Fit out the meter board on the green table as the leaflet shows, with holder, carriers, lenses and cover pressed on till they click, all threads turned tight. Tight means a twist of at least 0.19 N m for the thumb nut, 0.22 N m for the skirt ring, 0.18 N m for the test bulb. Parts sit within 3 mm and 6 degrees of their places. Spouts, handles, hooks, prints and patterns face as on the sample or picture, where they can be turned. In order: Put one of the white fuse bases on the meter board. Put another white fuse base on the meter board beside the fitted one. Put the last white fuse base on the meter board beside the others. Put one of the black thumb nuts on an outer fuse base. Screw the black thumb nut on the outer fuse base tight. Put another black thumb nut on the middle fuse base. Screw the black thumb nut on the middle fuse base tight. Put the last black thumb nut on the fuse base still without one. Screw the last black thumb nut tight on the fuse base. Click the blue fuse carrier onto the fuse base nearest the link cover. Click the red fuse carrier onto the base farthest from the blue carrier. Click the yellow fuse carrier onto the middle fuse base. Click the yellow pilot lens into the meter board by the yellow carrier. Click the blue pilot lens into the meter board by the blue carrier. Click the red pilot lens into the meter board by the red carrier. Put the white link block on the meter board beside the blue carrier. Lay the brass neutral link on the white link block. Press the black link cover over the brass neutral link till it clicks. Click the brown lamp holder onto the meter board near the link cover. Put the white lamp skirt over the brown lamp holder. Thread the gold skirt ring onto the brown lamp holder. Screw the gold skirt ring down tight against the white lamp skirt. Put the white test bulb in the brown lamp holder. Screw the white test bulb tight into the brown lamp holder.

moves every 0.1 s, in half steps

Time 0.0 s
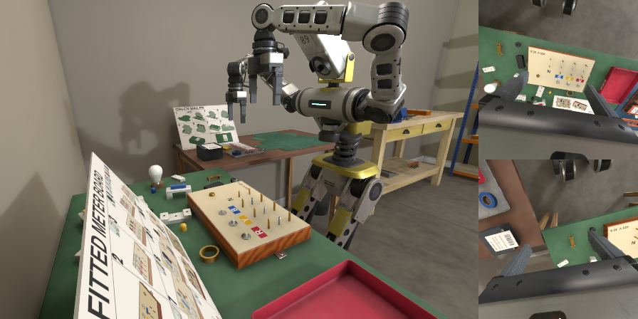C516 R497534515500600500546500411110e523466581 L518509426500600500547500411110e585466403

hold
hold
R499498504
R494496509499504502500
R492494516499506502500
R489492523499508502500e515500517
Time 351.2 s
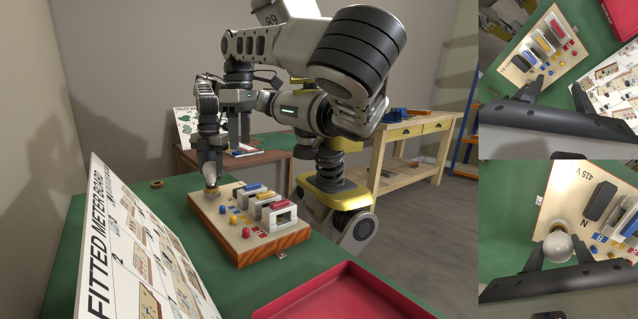C516 R476564429499600500590501456051e466495499 L500531389500600500459500409055e533489326

R500500500500508500500
R500500500500546500500e503488495
R500500500500588500500
R500502500499608502500
R500502500499612502500e506484494
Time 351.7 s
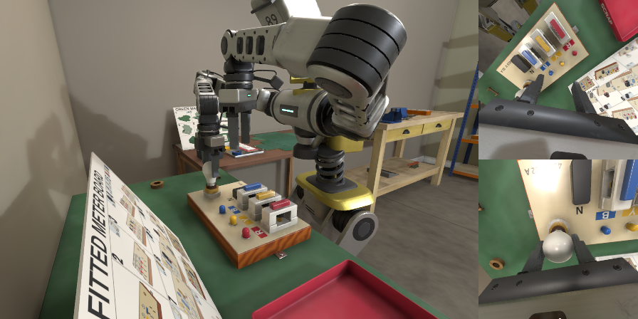C516 R476564429499600501547501412051e467492498 L500531389500600500459500409055e533489326

R500502500500612500500
R500502500498612499500e507480495
R500502500497614501500
R500502500499614502500
R500502500499612502500
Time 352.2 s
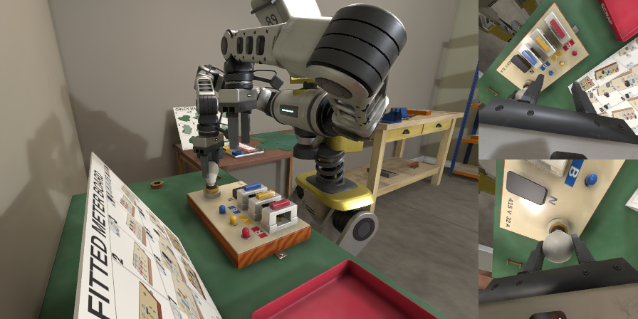C516 R476565429499600501449501414051e468487497 L500531389500600500459500409055e533489326

R500502500497612501500e510476494
R501502498497614501500
R500502500499614502500
R500502500499612502500
R500502500499612502500e515472490
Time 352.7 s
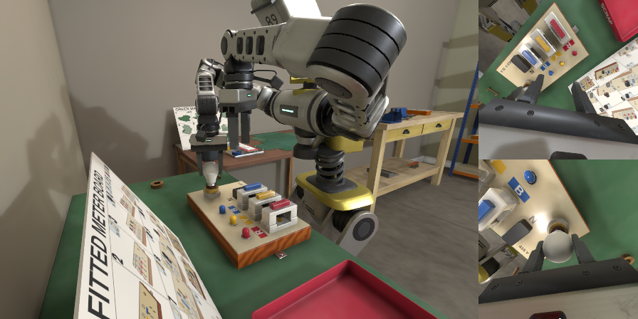C516 R476565429500600501400500499051e471482495 L500531389500600500459500409055e533489326

R500502500499612502500
R500502500499612502500
R500502500501614503500
R500502500501614503500
R500502500501612503500e523466479
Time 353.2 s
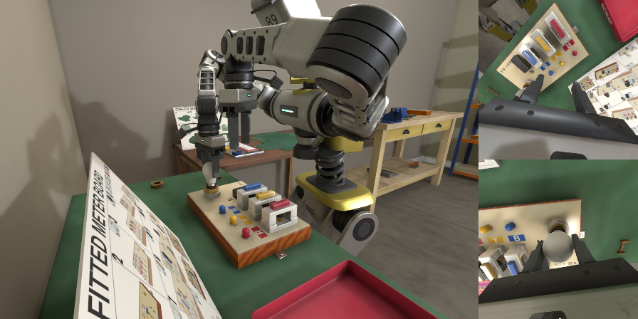C516 R476565429500600500448500585051e475475493 L500531389500600500459500409055e533489326

R500502500501612503500
R500502500502612501500
R500502500500614500500
R500502500500614500500
R500502500500612500500e534466467
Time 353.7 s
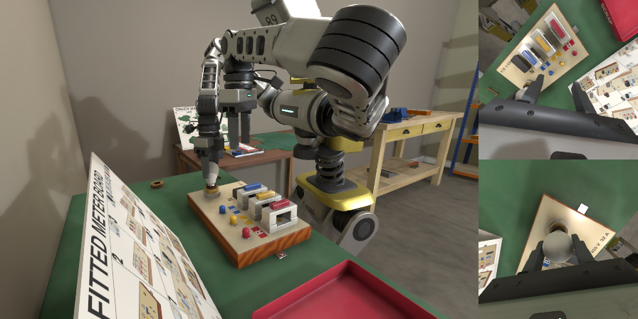C516 R475565429499600500546501589051e481467487 L500531389500600500459500409055e533489326

R500502500500612500500
R500502500500612500500
R500502500500612500500
R502502501502606501500
R500502500502568501500
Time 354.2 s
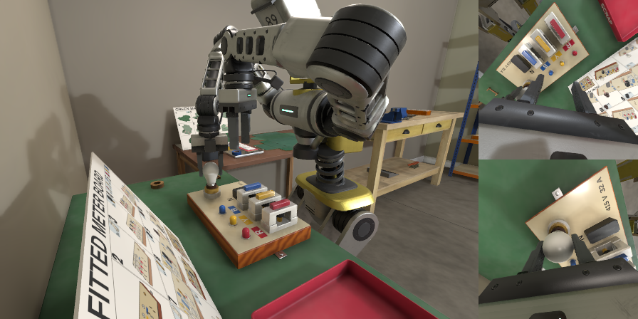C516 R475565429499600500599501511051e491459478 L500531389500600500459500409055e533489326

hold
hold
hold
R500502500500500500510
R500502500500500500509
hold
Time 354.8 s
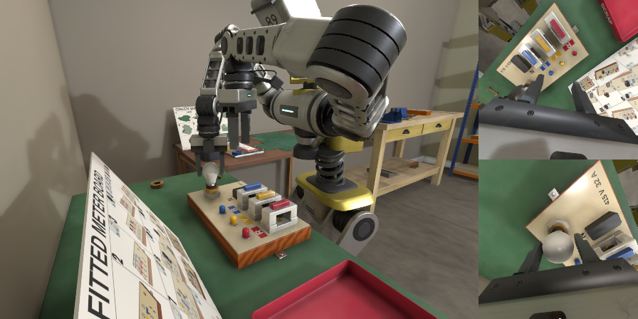C516 R475565429499600500600501506060e492458476 L500531389500600500459500409055e533489326

hold
R500498500500490500500
R500498500500452500500
R500500500500412500500
R500502500500392500500
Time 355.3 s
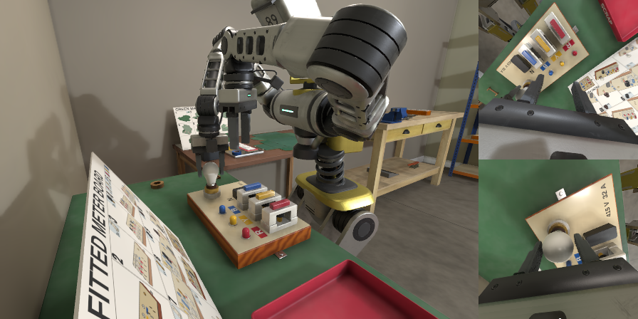C516 R476565429499600500592501538060e489460479 L500531389500600500459500409055e533489326

R500500500500388500500
R500500500503388499500
R500500500503388499500
R500500500500388500500
R500500500500388500500
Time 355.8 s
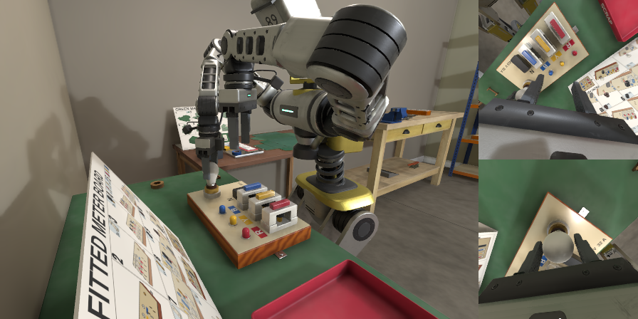C516 R476565429499600500515500599060e480468488 L500531389500600500459500409055e533489326

R500500500500388500500
R501500498501388498500
R500500500503388499500
R500500500502388501500
R500500500500388500500e485524515
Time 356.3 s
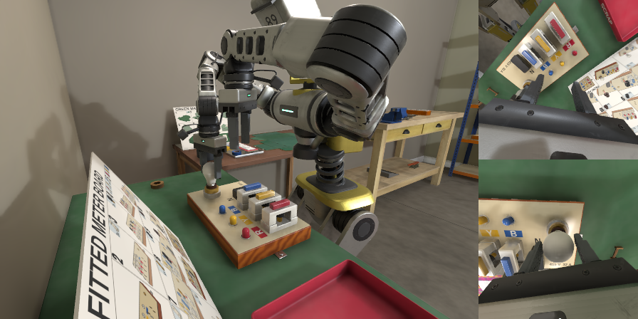C516 R476565429499600500423499564060e474477493 L500531389500600500459500409055e533489326

R500500500501388498500
R500500500501388498500
R500500500501388498500
R500500500502386501500e490520506
R500500500502386501500
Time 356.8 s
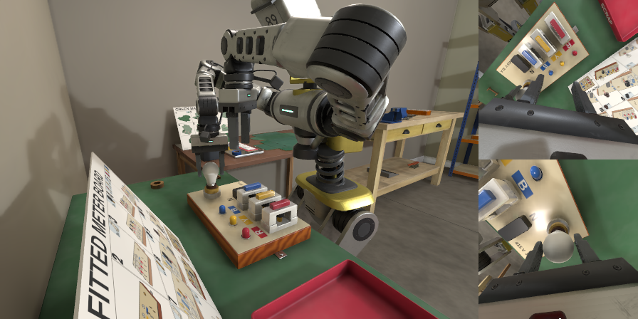C516 R476565429499600501405499467060e470484496 L500531389500600500459500409055e533489326

R500500500501388498500
R500500500501388498500e492520507
R500500500500388500500
R500500500502388501500
R500500500503388499500
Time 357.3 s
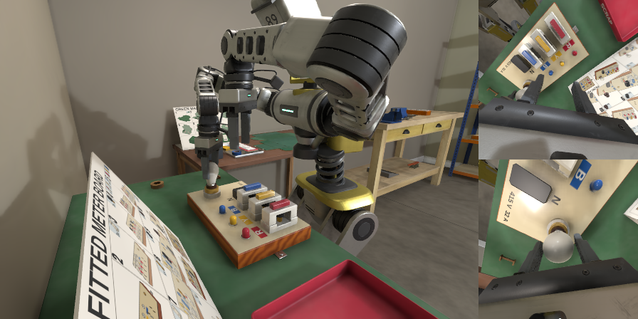C516 R476565429499600501479500402060e468489497 L500531389500600500459500409055e533489326

R500500500503386499500e495514504
R500500500501386498500
R500500500500388500500
R500500500500388500500e496514503
R500500500503394499500
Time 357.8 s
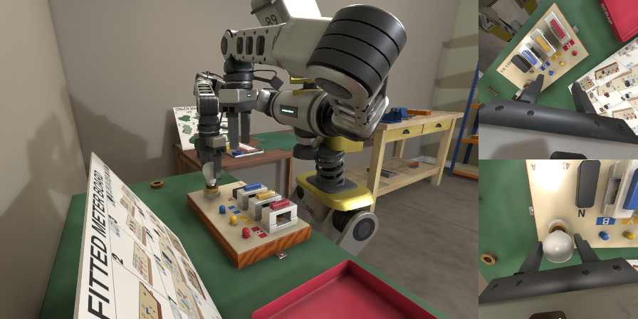C516 R476565430499600500573501432060e466494499 L500531389500600500459500409055e533489326

R500500500502432501500
hold
hold
R500500500501500498488
hold
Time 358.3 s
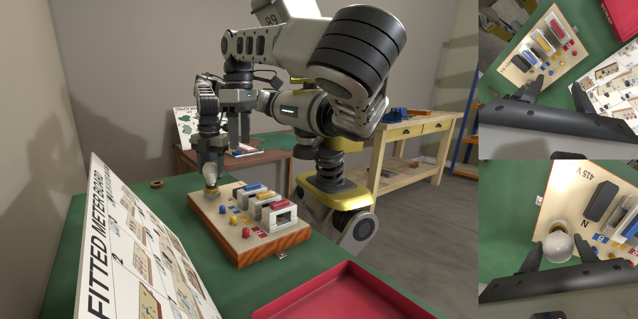C516 R476565429498600501590502456058e466495499 L500531389500600500459500409055e533489326

hold
hold
R500500500500508500500
R500500500499544502495
R500500500497582501500e504486497
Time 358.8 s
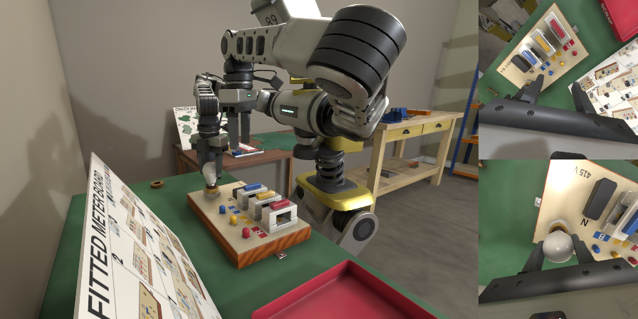C516 R476565429499600501584502445051e466495499 L500531389500600500459500409055e533489326

R500500500497602501500
R500500500499606502500
R500500500498608499500e507484492
R500500500498608499500
R500500500499606502500
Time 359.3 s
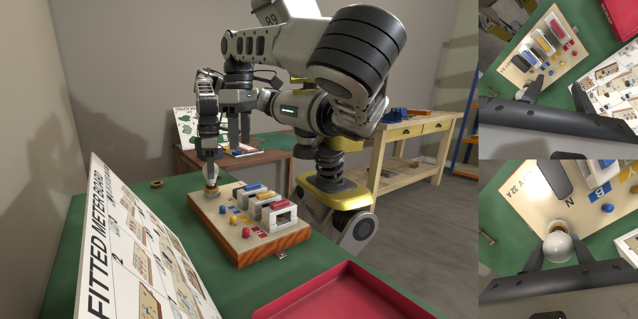C516 R476565429499600501504501400051e467490498 L500531389500600500459500409055e533489326

R500500500499606502500
R500500500497608501500e507482495
R500500500497608501500
R500500500497606501500
R500500500499606502500e511476492
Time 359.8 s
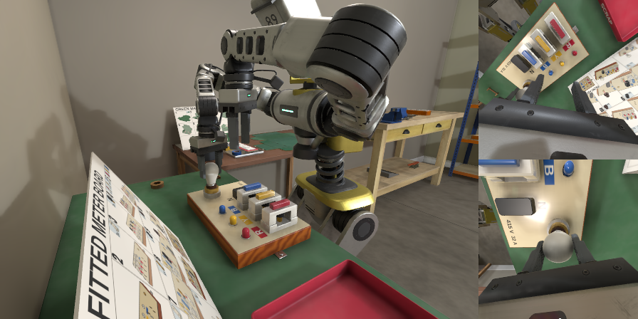C516 R476565429500600501420500441051e469486496 L500531389500600500459500409055e533489326

R500500500499608502500
R500500500498608504500
R500500500498606504500
R500500500499606502500e514472487
R500502500499606502500
